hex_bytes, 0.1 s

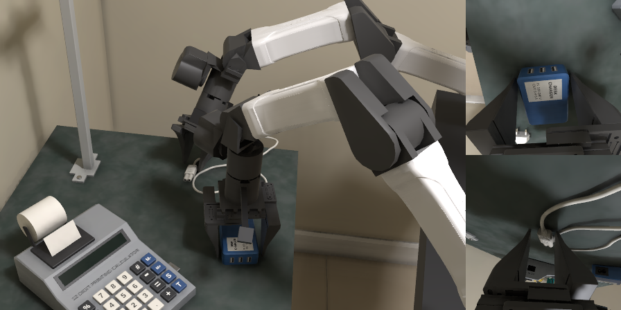R -48 729 929, -37 82 -44, 88 15 -45, 34. L 46 726 684, -1 100 1, -100 -1 -8, 75. Camera 746, 3 60 80, 100 -5 0

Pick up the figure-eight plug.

7E482C8107B47B87AE8BE801800800800800800000
